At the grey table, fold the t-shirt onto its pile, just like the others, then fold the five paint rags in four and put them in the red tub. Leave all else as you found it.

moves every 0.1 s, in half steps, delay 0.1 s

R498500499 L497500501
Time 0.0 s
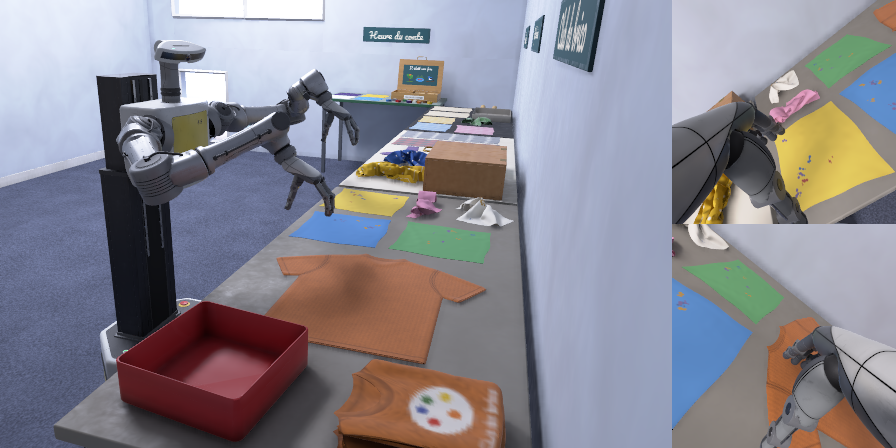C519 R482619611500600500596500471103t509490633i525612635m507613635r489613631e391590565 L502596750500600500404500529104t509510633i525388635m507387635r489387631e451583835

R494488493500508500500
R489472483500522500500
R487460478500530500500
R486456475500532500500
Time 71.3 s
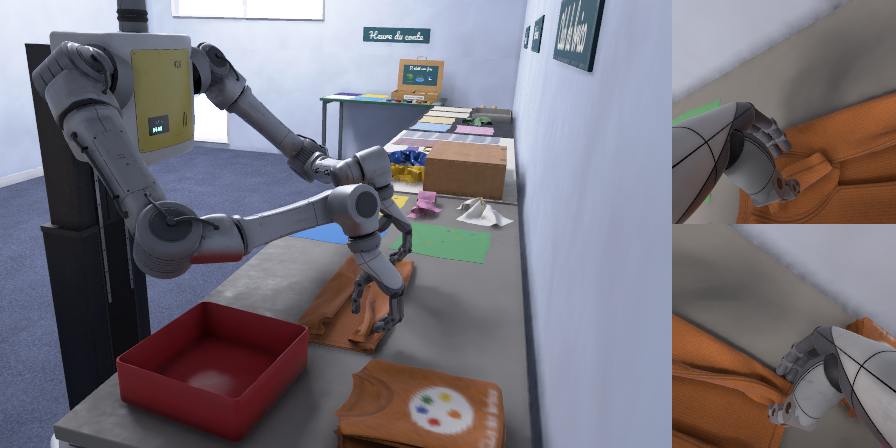C519 R519636490469594513587534463040t514523634i525579636m506579635r489579631e429587457 L531634562466594500406466500039t514477634i524422635m507421635r489421632e479592639

R495518502 L495518502
R495518502 L495520502
R497520501 L498520499
R497520501 L496520499
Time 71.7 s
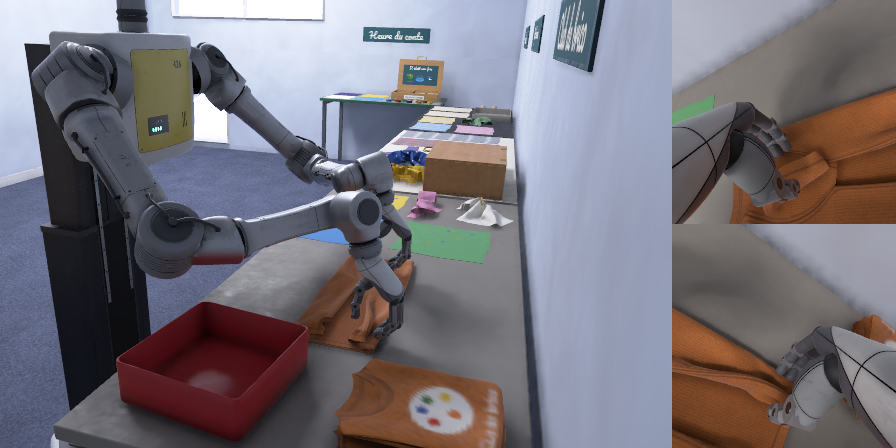C519 R518641491468594513587534464040t514523634i525579636m506579635r489579631e429588458 L531638562466594500406466499039t514477634i524422635m507421635r489421632e478594638

R493512502 L489514500
R486504503 L485504501
R483500504 L482500502
R485500505 L482500502
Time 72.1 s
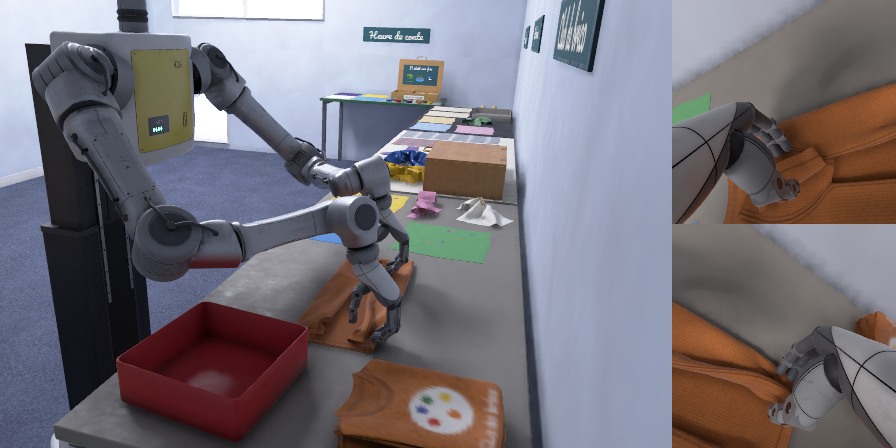C519 R516642491468594513587534464040t514523634i525579636m506579635r489579631e428589458 L528640562466594500406466499039t514477634i524422635m507421635r489421632e476595639

R485502505 L483502500
R485502505 L483502500
R486500503 L480502501
R485500505 L480500501
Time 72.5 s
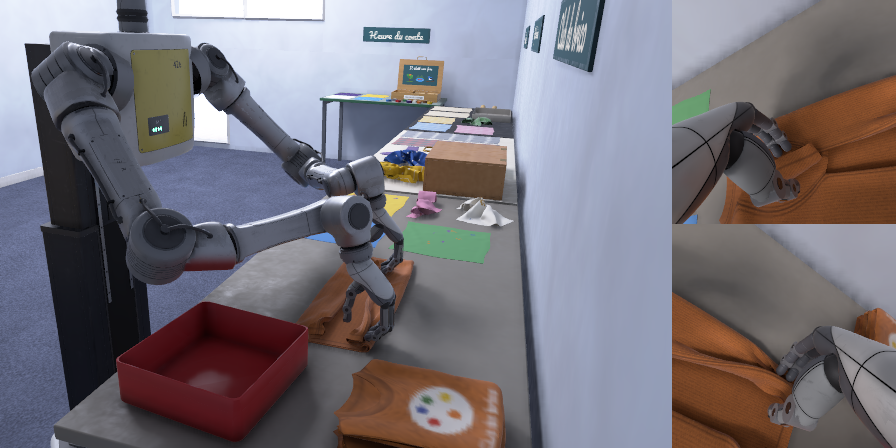C519 R514642492469594513587534464040t514523634i525579636m506579635r489579631e426590457 L525640562466594500406466499039t514477634i524422635m507421635r489421632e475596639

R485502505 L483500500
R483502504 L485500501
R486500503 L483500500
R486500503 L482502502e501498503
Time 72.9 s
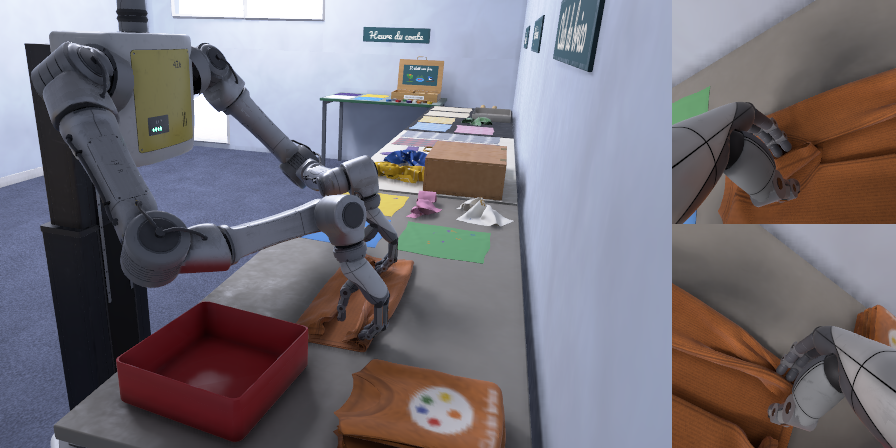C519 R511642493469594513587534464040t514523634i525579636m506579635r489579631e424591457 L522640562466594500406466499039t514477634i524422635m507421635r489421632e474597640

R485500505 L482502502
R485502505 L482500502
R485502505 L480502501
R483502506 L480502501
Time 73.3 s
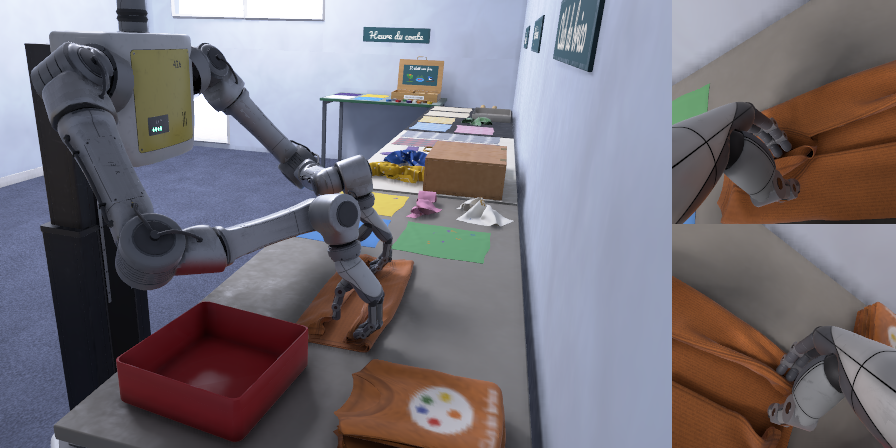C519 R508642494469594513587534464040t514523634i525579636m506579635r489579631e422592456 L518640562466594500406466499039t514477634i524422635m507421635r489421632e472598642

R481502506 L480502501
R481502506 L480502501
R483502506 L480502501
R483502506 L480502501
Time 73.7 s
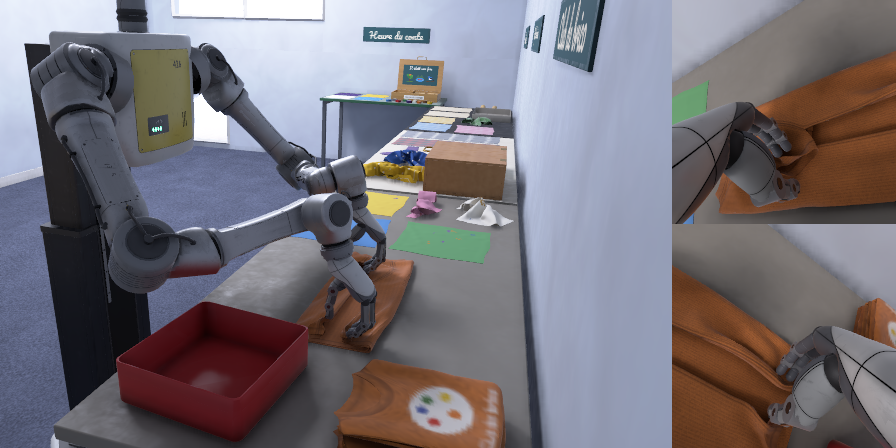C519 R504642495469594513587534464040t514523634i525579636m506579635r489579631e419594455 L514640562466594500406466499039t514477634i524422635m507421635r489421632e470600642

R483502506 L480502501
R483502506 L480502501
R483502506 L480500501
R483500504 L480498501
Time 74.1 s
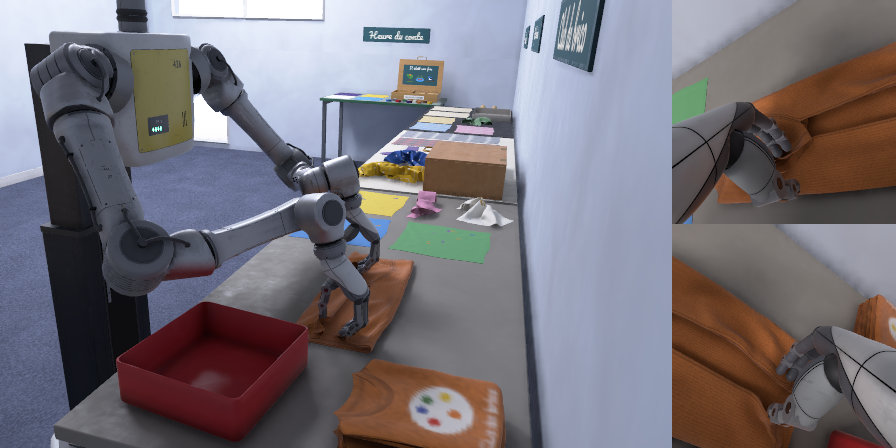C519 R501643496469594513587534464040t514523634i525579636m506579635r489579631e417594455 L510640562466594500406466499039t514477634i524422635m507421635r489421632e469601643

R486488503e499492491 L483488500
R490476503e504486489 L487476499
R492470503 L489470500
R492470503 L489470500
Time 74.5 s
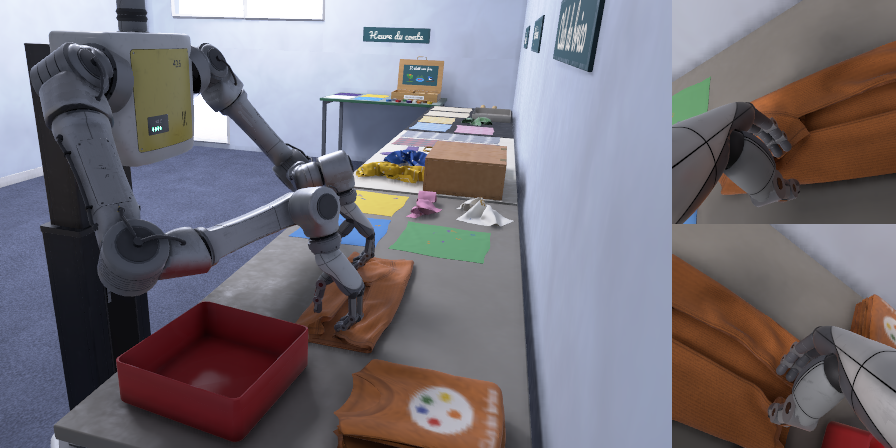C519 R499638497469594513587534464040t514523634i525579636m506579635r489579631e416593453 L507635562466594499406466499039t514477634i524422635m507421635r489421632e468601643

R492468503 L489470500
R493472502 L489472500
R496482500 L493482502
hold
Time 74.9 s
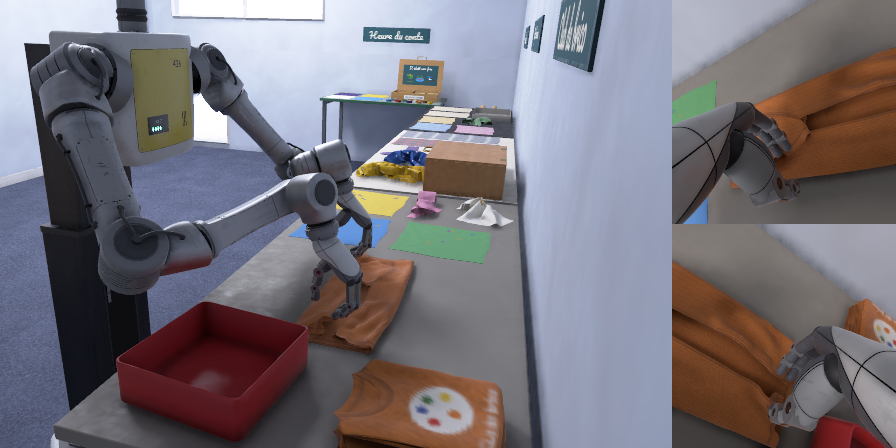C519 R498633497469594513587534464040t514523634i525579636m506579635r489579631e417592452 L506630562466594499406466499039t514477634i524422635m507421635r489421632e469600643

hold
hold
hold
hold
R499502504
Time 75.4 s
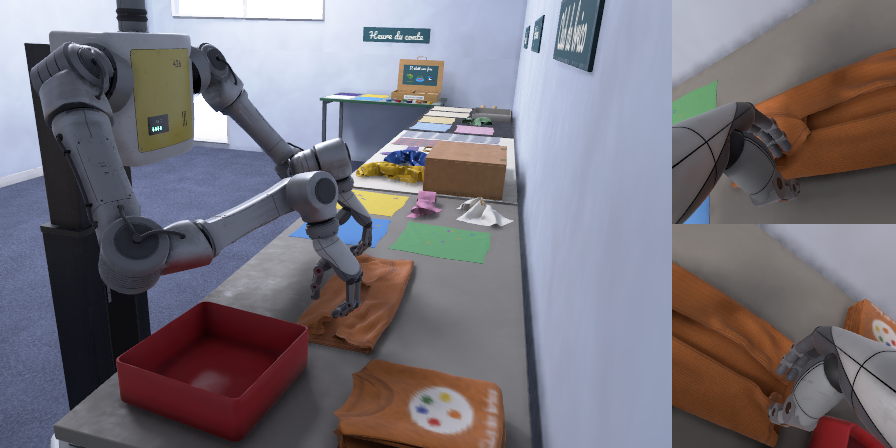C519 R498632497468594513587534464040t514523634i525579636m506579635r489579631e417592452 L506630562466594500406466499039t514477634i524422635m507421635r489421632e469600643

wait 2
R498500499
hold
B500499501
B500496509
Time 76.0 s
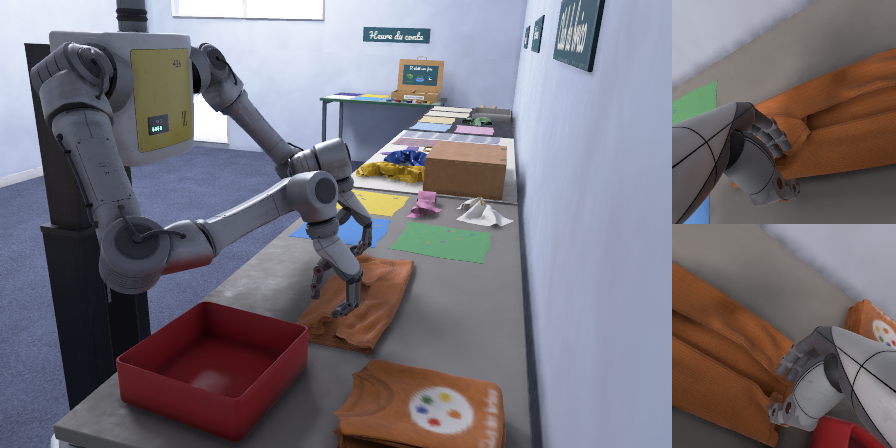C519 R498632497468594513587534464040t514523634i525579636m506579635r489579631e417592452 L506630562466594500406466499039t514477634i524422635m507421635r489421632e470600643

B500489525
B500480542
B500473555
B500470563
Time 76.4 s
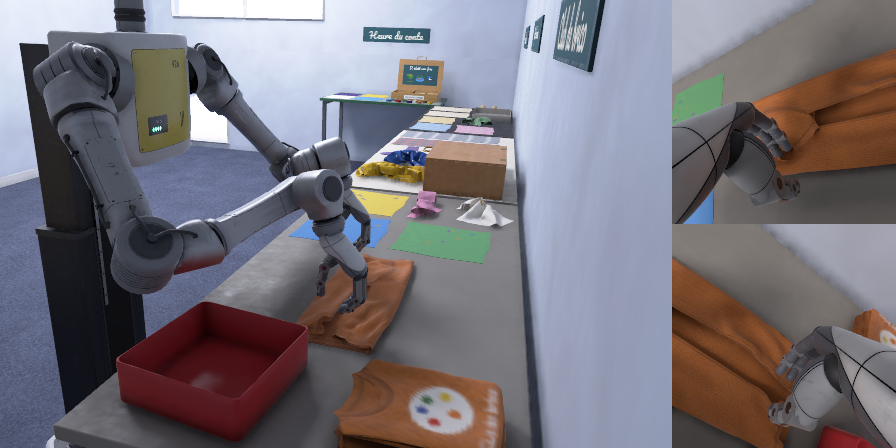C519 R502632503467594510590534472040t514523634i525579636m506579635r489579631e428592451 L504630569466594496406466491039t514477634i524422635m507421635r489421632e459600646

B500469567
B500469565
B500473557
B499479545
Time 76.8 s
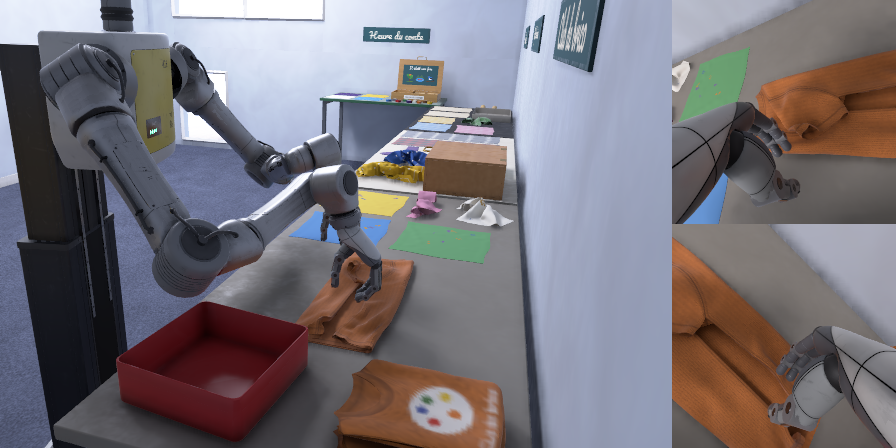C519 R509632515466594504593534487040t514523634i525579636m506579635r489579631e443592451 L500630580467594491409466475039t514477634i524422635m507421635r489421632e444600648

B499486529
B500494513
hold
hold
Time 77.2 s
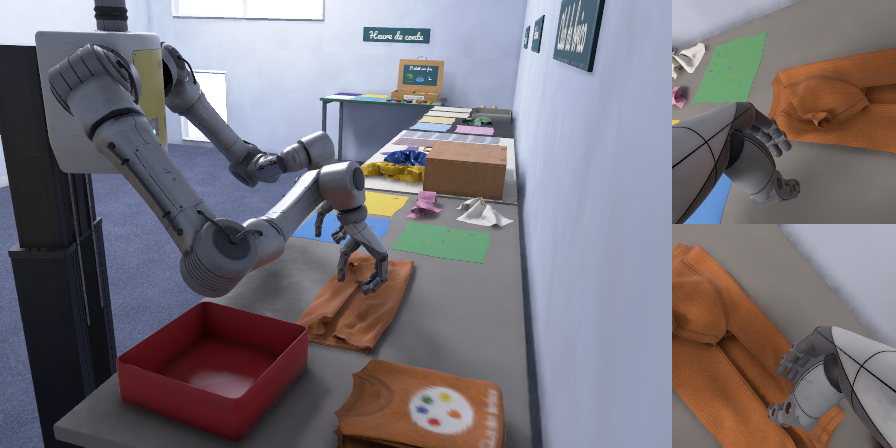C519 R511632522466594501594534496040t514523634i525579636m506579635r489579631e452592452 L496629585468594488412466467039t514477634i524422635m507421635r489421632e434600649

L497502501
hold
hold
hold
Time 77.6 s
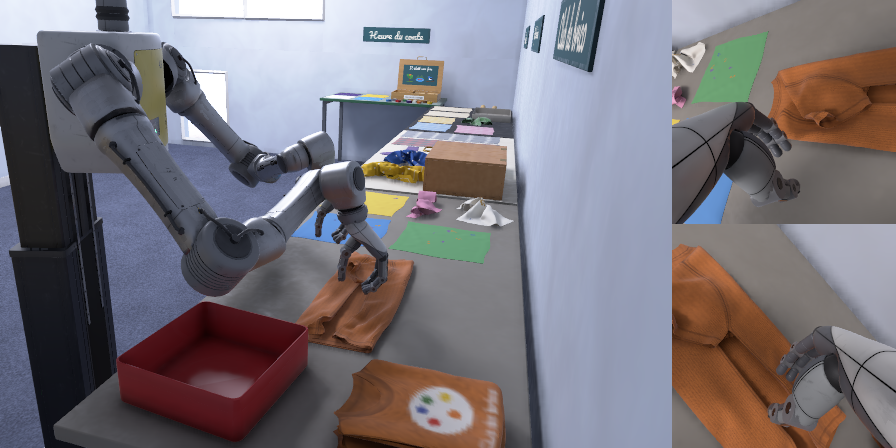C519 R512632522466594501594534496040t514523634i525579636m506579635r489579631e452592452 L496630586468594488412466467039t514477634i524422635m507421635r489421632e434600649

hold
R498500499500498500500 L497502497
R501500492501486496500t500498500i500503500m500502500r500503500 L495500474501498496500t500503500i500497500m500497500r500497500
R503500482505474493500 L492500448502494494500
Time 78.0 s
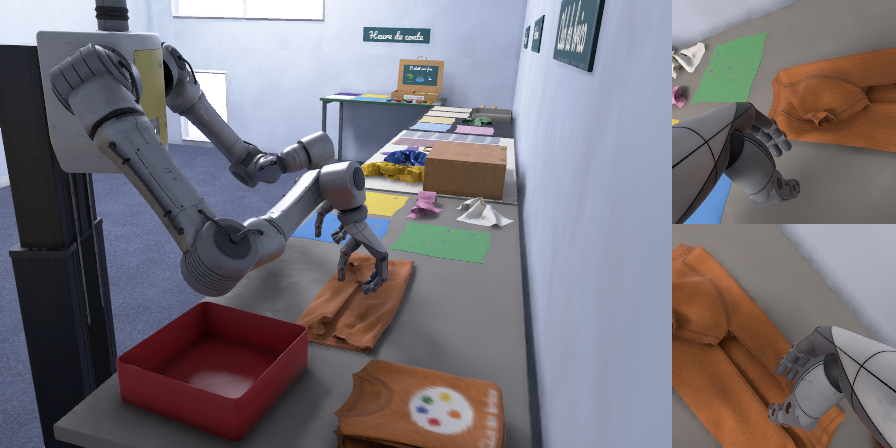C519 R512632522466594501594534498040t514523634i525579636m506579635r489579631e452592452 L496630585468594488412466466039t514477634i524421635m507421635r489421632e435600648

R502500477507470494500i500502500m500502500 L489502434505494493500m500498500r500498500
R503500475507468494500t500499500 L487502433505494493500
R504500478505468493500 L488502436505494493500
R503500480507468494500 L489502438503494493500
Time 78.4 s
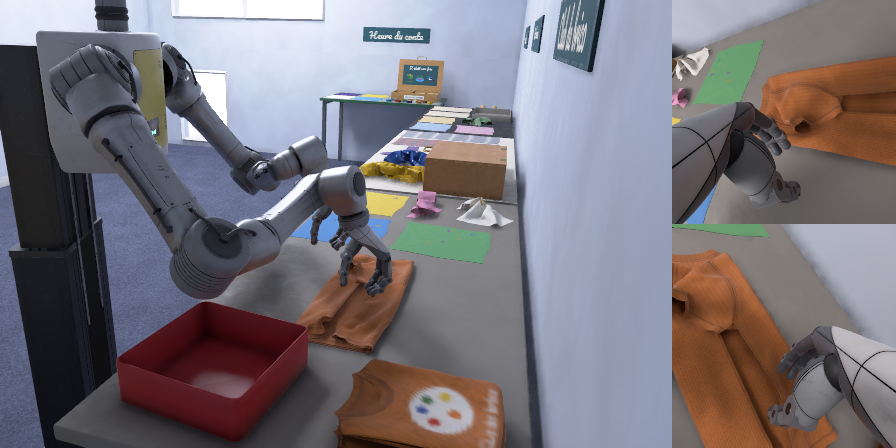C519 R513632516472596496593528524044t514521634i525581636m506581635r489582631e449588443 L494630570474596490412472461045t514480634i525419636m507419635r489418632e438604635

R503498480507470494500 L490502436503494493500e519502445
R504498478507470494500 L488502436503492493500e519500445
R504500478505468493500 L488502436503494493500e525492450
R504500478505468491500 L488502436505494493500e544474463
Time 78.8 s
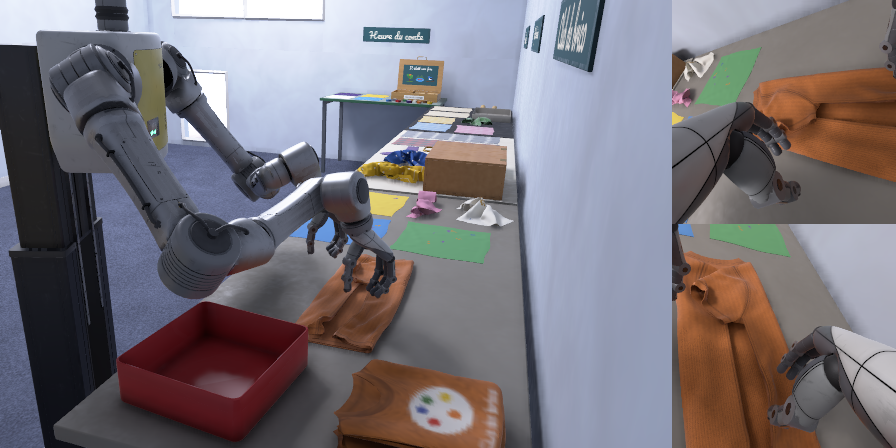C519 R515632512476597495587524543044t514521634i525581636m506581635r489582631e447585437 L493630557479597491413477456045t514480634i525419636m507419635r489418632e441604626

R503498480507468492500 L489502438505494493500e558458471
R503498480507470494500 L489502438503494493500e559452469
R504500478507470494500 L489500440502494494500e555452463
R504498478505468493500 L489500438502494494500e550454453
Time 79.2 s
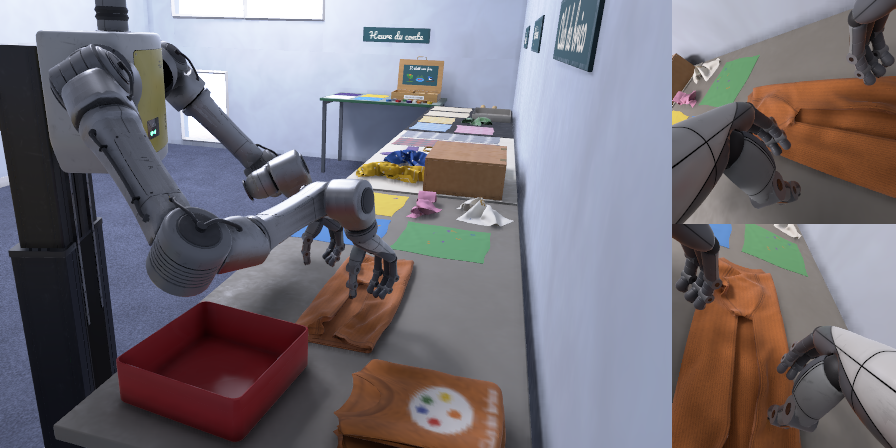C519 R516632508483598494575517564044t514521634i525581636m506581635r489582631e445581431 L491630544485599493414484452045t514480634i525419636m507419635r489418632e451597619

R503498480505468493500 L489500438502494494500e544458446
R504498478507470494500 L489502438502494494500e535460441
R504500478507470494500 L487500437502494494500e529462436
R503500480505468493500 L487500437503494493500e522464431
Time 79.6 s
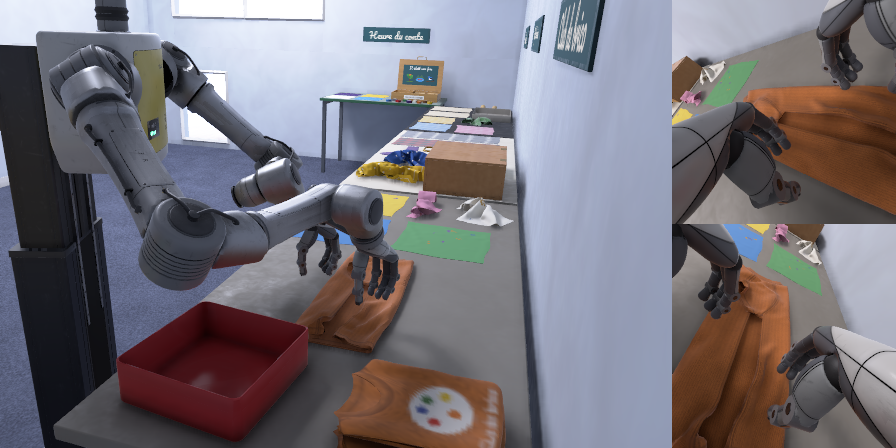C519 R518631502490599495556510582044t514521634i525581636m506581635r489582631e444575425 L489631528490599496416490446045t514480634i525419636m507419635r489418632e461587604

R501500479505468493500 L487502437503494493500e515468431
R504498478507468494500 L489500438503494493500e510470429
R504498478507468494500 L489500438502494494500e511462427
R504498478505468493500 L489500438502494494500e513450426
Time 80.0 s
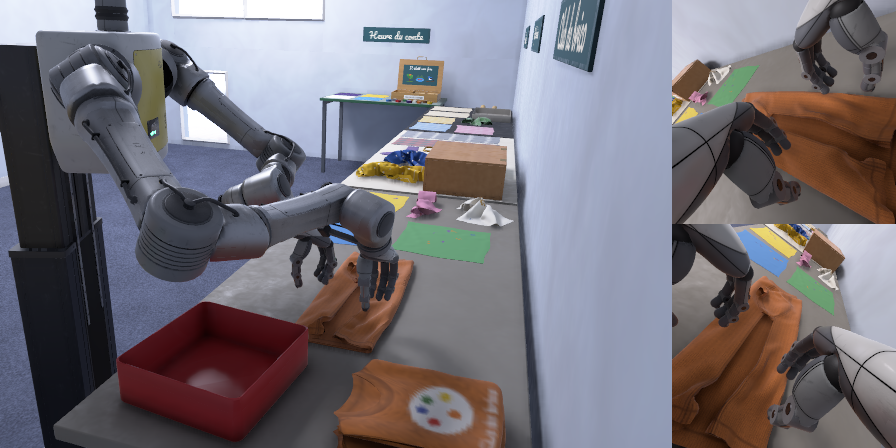C519 R519631498495600497538504592044t514521634i525581636m506581635r489582631e445571423 L488631516495600498418495443045t514480634i525419636m507419635r489418632e463582593

R503500480504470495500 L487500437503494493500e512444423
R503500482504472495500 L488500442503494493500e507446426
R501500487503482497500 L492500465e501466451
Le502486484
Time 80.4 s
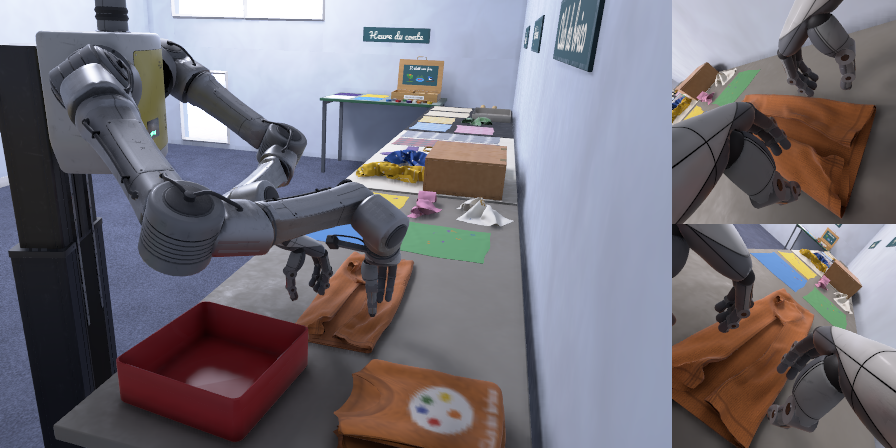C519 R520631493500600501517499599044t514521634i525581636m506581635r489582631e446568422 L486631503500600501421501439045t514480634i525419636m507419635r489418632e465570575

L499500502498500499500
R499500504498500499500
hold
R498502499 L496502499
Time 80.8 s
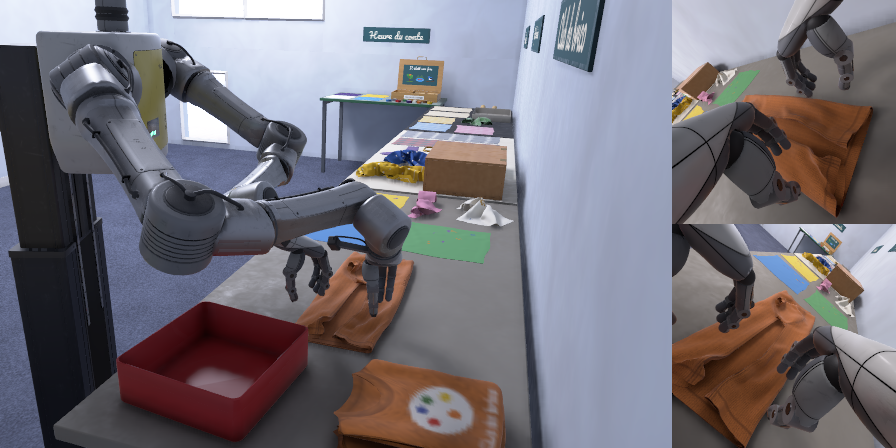C519 R520631493500600500516500599044t514521634i525581636m506581635r489582631e446568422 L486631503500600500421500439045t514480634i525419636m507419635r489418632e465570575

R495512496 L496512494e501488487
R495522492502500501500 L497522490501500498500e502476477
R493526489 L498524489e502472471
R493526489503500499500 L498526489501500498500e501474470
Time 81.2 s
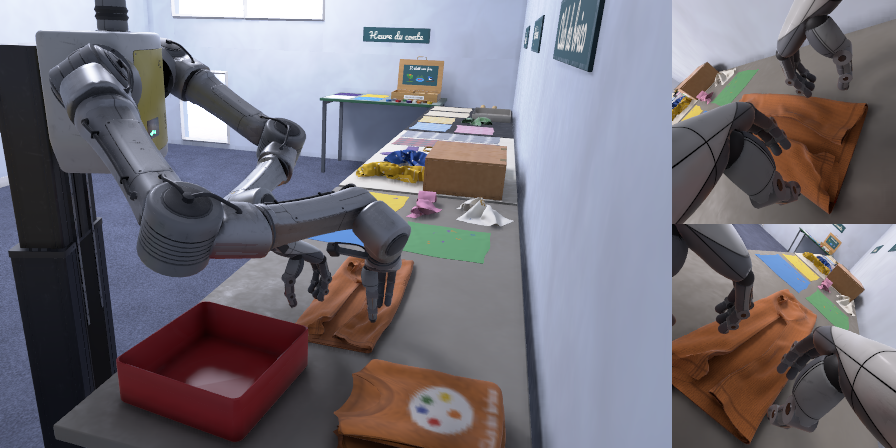C519 R520635491500600501516499599044t514521634i525581636m506581635r489582631e445569422 L486635501501600501421502439045t514480634i525419636m507419635r489418632e465567571

R493526489503500499500 L497526486501500498500e492488471
R493526489503500499500 L497524486501500498500e486502475
R493526489 L496524488501500498500e483510477
R493526491 L497520492e487506482
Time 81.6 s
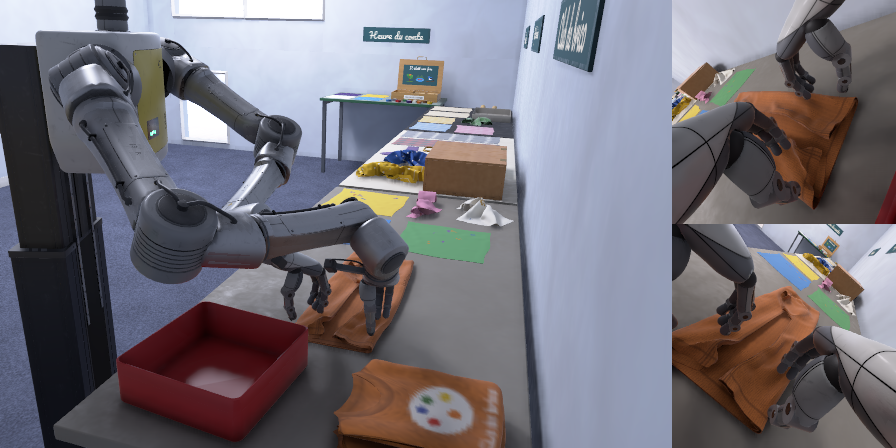C519 R519640489500600503516497599044t514521634i525581636m506581635r489582631e443572422 L486640497502600502421503439045t514480634i525419636m507419635r489418632e463567566

R496516494
L497502501
hold
hold
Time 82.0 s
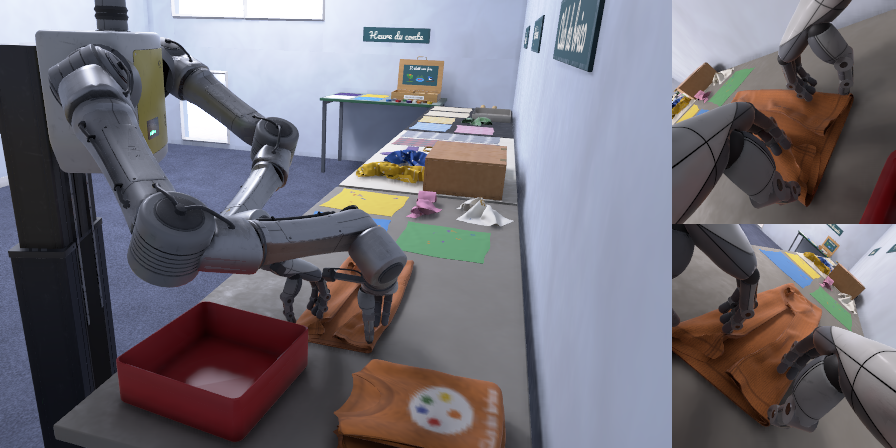C519 R519642488500600503516497599044t514521634i525581636m506581635r489582631e442572422 L486641497503600502421503439045t514480634i525419636m507419635r489418632e462567565

hold
R497502501503500499500 L498504499500504500500
R497506501 L498508499500510500500
R497508503500500500500 L498510499501512498500
R499506504 L500508500501512498500
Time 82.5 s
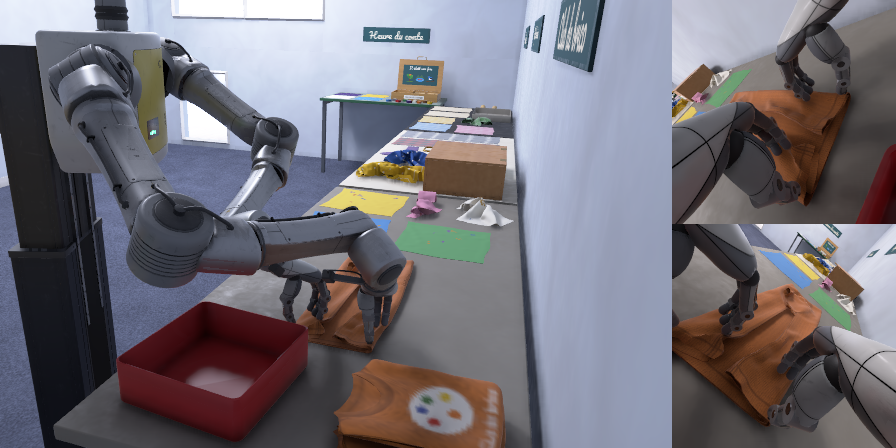C519 R519643488501600504516496599044t514521634i525581636m506581635r489582631e442573422 L486642496503600502418503443045t514480634i525419636m507419635r489418632e462567565

R499506502 L498508499500512500500
R497506501 L498510499500512500500
R497508501 L499510497498510499500
R497506501 L499508497498510499500
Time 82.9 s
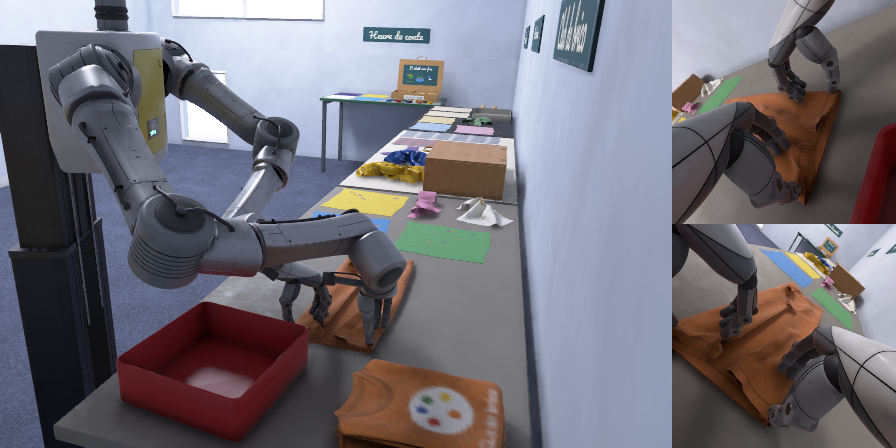C519 R519644488501600504516496599044t514521634i525581636m506581635r489582631e442574423 L486644496503600502413504450045t514480634i525419636m507419635r489418632e462567566

R497504501
L499502502500502500500
hold
hold
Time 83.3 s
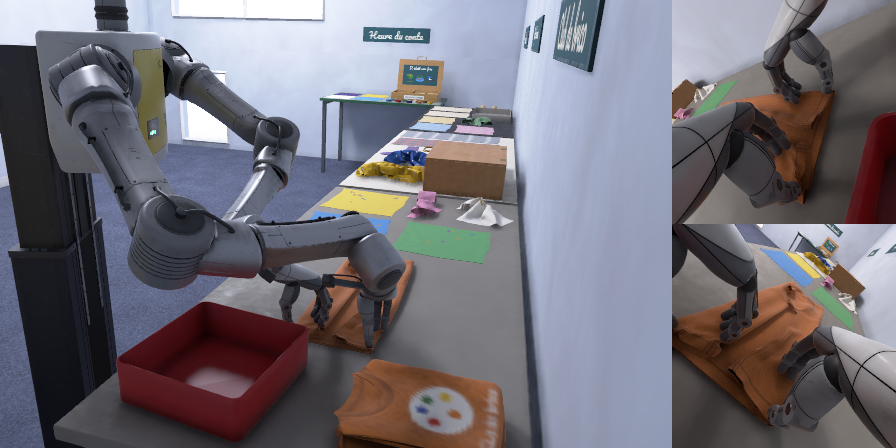C519 R519645488501600504516496599044t514521634i525581636m506581635r489582631e442574423 L486645495503600502412504453045t514480634i525419636m507419635r489418632e463567566

hold
hold
R499500504
L499502504
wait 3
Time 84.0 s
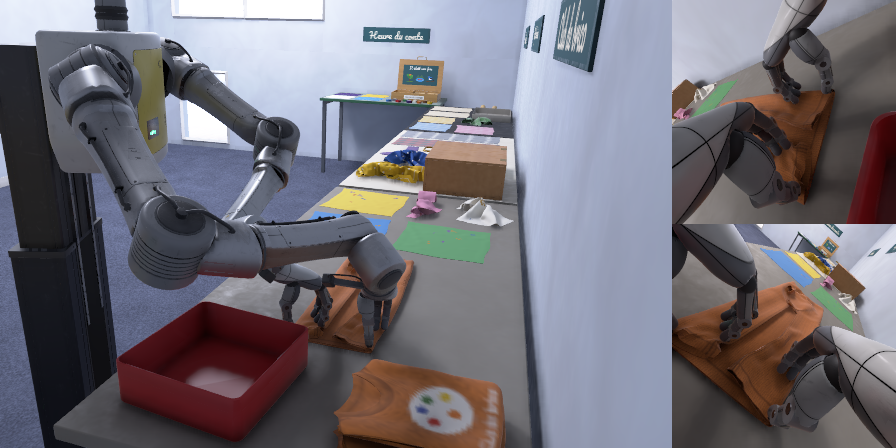C519 R519645488501600504516496599044t514521634i525581636m506581635r489582631e442574423 L486645496503600502412504453045t514480634i525419636m507419635r489418632e463567567

R497504501 L497504501
R497508501 L497508501e495510502
R497510501 L497510501i501501500e492518503
R497508503 L499510502e492516503
R497506503 Le495510502
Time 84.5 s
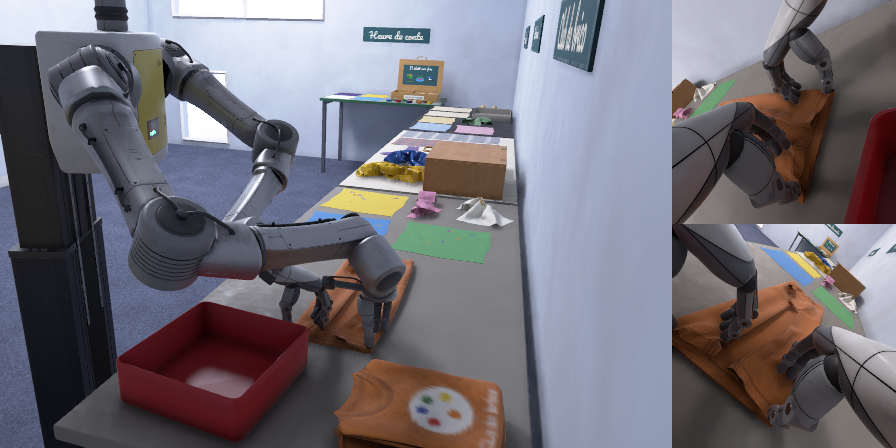C519 R519646488501600504516496599044t514521634i525581636m506581635r489582631e442575423 L486646496503600502412504453045t514480634i525419636m507419635r489418632e461570567

hold
Li499500500
hold
Rt500501500i500497499m500499500r500498500 Lt500498500i500502500m500501501r500502500
R499504504t501505500i500494499m500496500r500495500 L500504504t501495500i500505500m500504501r500505500
R500504506i500495500r500495500 L502506505i500505500m500505500r500505500
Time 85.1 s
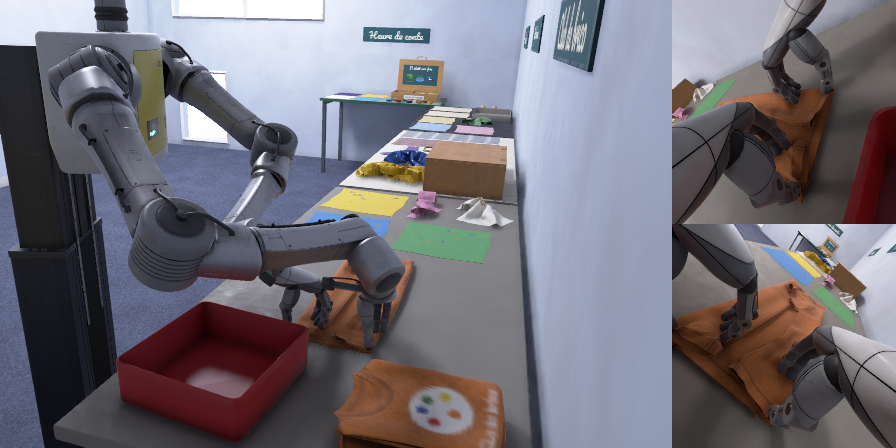C519 R518646488501600504516496599043t514521634i525580635m506580635r489581631e442575423 L486647496504600502412504453043t514479634i525420636m507420635r489419632e461571567

R499504508i500496500m500496500r500495500 L502506505t501496500i500506500m500505500r500506500
R499504508t501504500i500496500m500496500r500495500 L503504503t501496500i500506500m500505500r500506500
R499504508i500496500m500496500r500495500 L505504504i500506500m500505500r500506500
R499504508t501504500i500496500m500496500r500495500 L505506504t501496500i500506500m500505500r500506500
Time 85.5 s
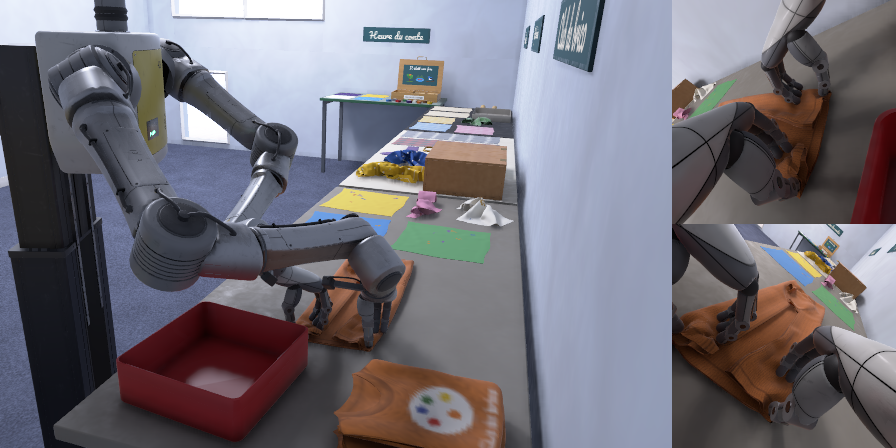C519 R519647489501600504516496599032t514525634i525574635m506575635r489574631e443575424 L487647496504600502412504453031t515474634i525427636m507426635r489427632e462571568

R499504508t501504500i500496500m500496500r500495500 L504506506t501496500i500506500m500505500r500506500
R499504508t501504500i500496500m500496500r500495500 L502504505t501496500i500506499m500504500r500506500
R500504506t501504500i500496500m500496500r500495500 L503506503t501496500i500507499m500504500r500506500
R500504506t501504500i500496500m500496500r500495500 L505506504t501496500i500506500m500504500r500506500
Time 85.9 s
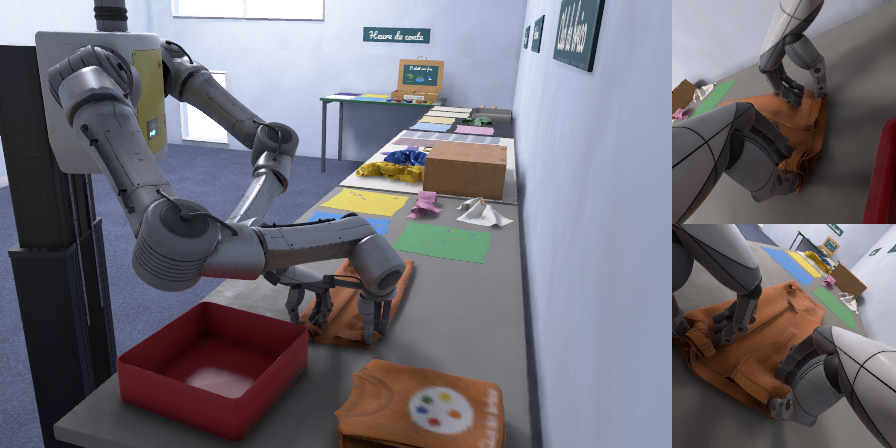C519 R519647491501600504516496599024t515529634i525569635m506570635r489567631e443576425 L488647497504600502412504453021t515470634i525433635m507432635r489435632e462571568

R499504508t501504500i500496500m500496500r500495500 L504504506t501495500m500504501r500506500
R499504508t501505500i500496500m500496500r500494500 Lt501495500i500505500m500504501r500506500
R499504508t501505500i500496500m500496500r500494500 L503506503t501495500i500506500m500504501r500506500
R499504508t501505500i500496500m500496500r500494500 L505506504t501494500i500506500m500505500r500506500
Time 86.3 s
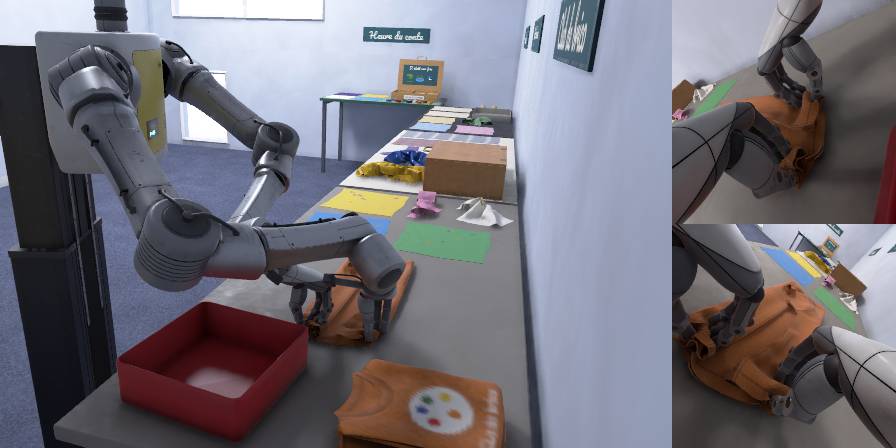C519 R519647492501600504516496599015t516533634i525564635m506565635r489561632e444576425 L489647498504600502412504453011t516466635i525439636m507438635r489443632e462570569

R499504508t501505500i500495500m500496500r500494500 L504506506t501494500i500507499m500505500r500505499
R500504506t501506500i500495500m500496500r500494500 L502506505t501493500i500507499m500505500
Rt501506500i500495500m500496501 L501506503t501496499m500505500
Rt501506500i500494500m500496501 Lm500506500
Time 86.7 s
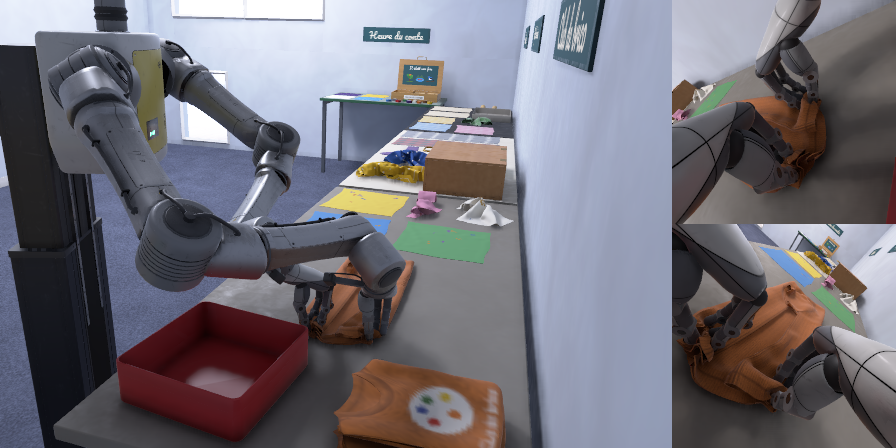C519 R519647493501600504516496599006t516537635i525559636m506560635r489553632e444576426 L490647498504600502412504453004t516464636i526445636m507443636r489448631e463570570

Rt500502499i500494499m500495500 Lt502488497i498504499m500502499
Ri499493498m500494499 Lt503475492i497509496m499504497
Ri499497499m500493499 Lt504465486i495516493m499507495
Rt501505499m500498499 Lt505462483i495518491m499509495
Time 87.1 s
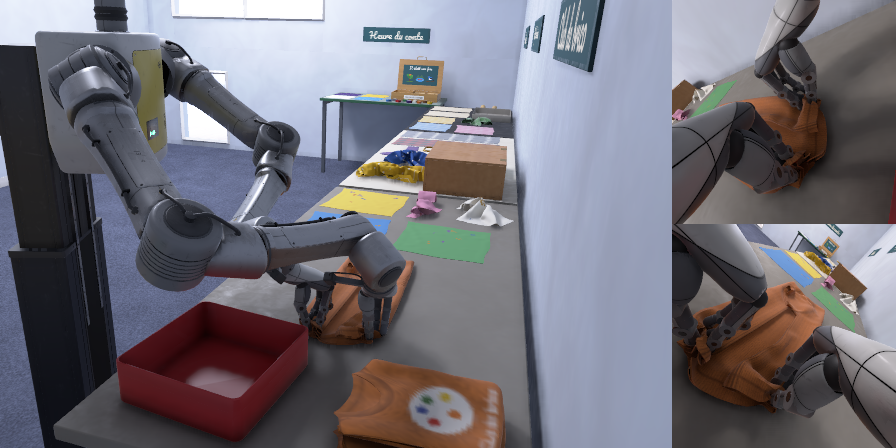C519 R519646493501600504516496599004t516536635i526555636m506557636r489552632e444576426 L490647498504600502412504453001t516463635i525446636m507445635r489448631e463570570

Rt502518495i498492497m500497497 Lt505464483
Rt504529490i496486494m500493496 Lt505464483m499510495
Rt505537484i495481491m499490495 Lt504465484i494519491
Rt504535484 Lt504466484
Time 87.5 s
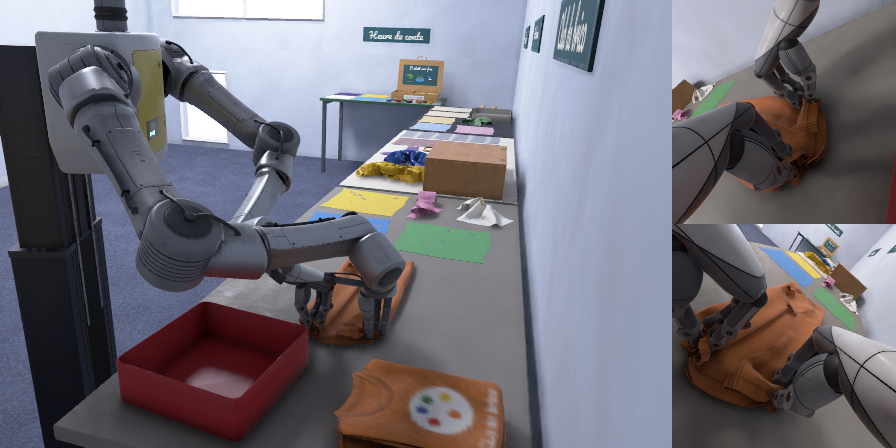C519 R519646493501600504516496599001t516538635i524555636m507556636r489552632e444576426 L490647498504600502412504453000t517459635i526445636m505445635r489448631e463570570

Rt504535484i496480491 Lt504466484i494520491
R499506502t504535484 Lt504466484
Rt504535484m500489494 Lt504466484
Rt504535484 Lt504466484
R500494506t504535484i495479490 L501494509t504466484
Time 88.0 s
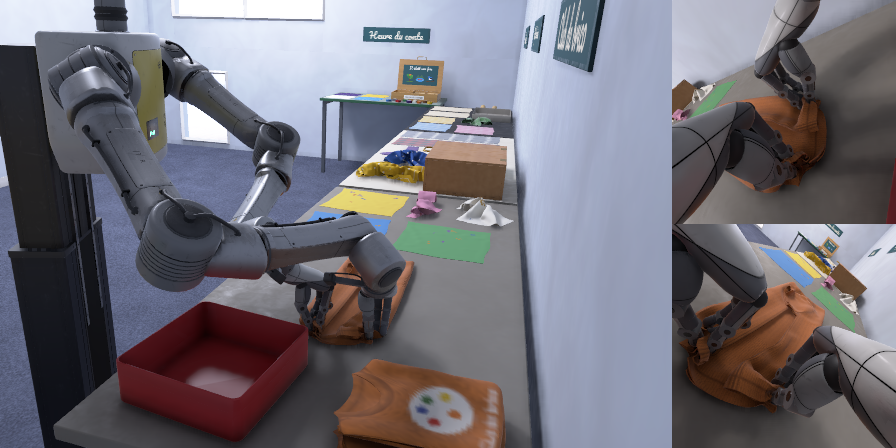C519 R519646493501600504516496599001t517539635i525555636m506556636r489552632e444576426 L490647498504600502412504453000t517459635i526446636m505445635r489448631e463570570

R501476513500502500500t504535484 L503474516499498502500t504466484
R506460519t504535484 L505460521t504466484
R505452521498502499500t504535484 L504454523500498500500t504466484e524472522
R504452523t504535484 L504454523500496500500t504466484e523468524
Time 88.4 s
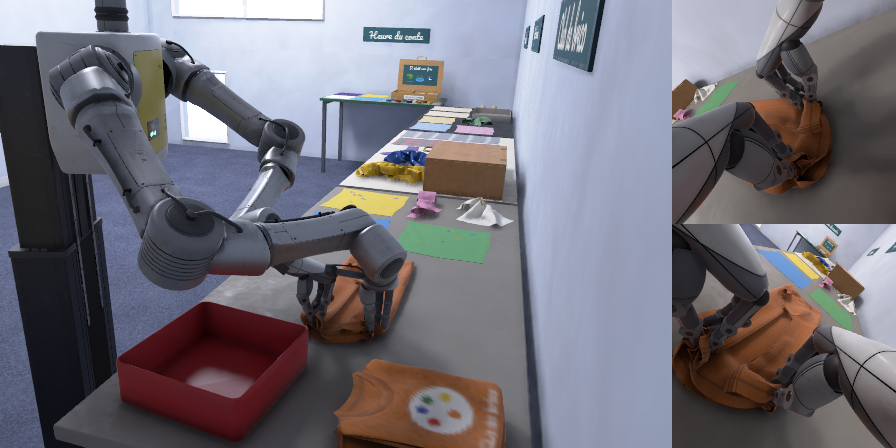C519 R520641496501600504517496599001t517539635i525555636m506556636r489552632e445574425 L492641501503600501412503452000t517459635i526445636m505446634r489448631e467567575

R505454526498502499500t504535484 L505454526499496502500t504466484e526464523
R507456526t504535484 L507454526t504466484e530452522
R506458528499502502500t504535484i495480491 L508456529499498502500t504466484e528452521
R508456531t504535484 L507456533501496503500t504466484e522462526
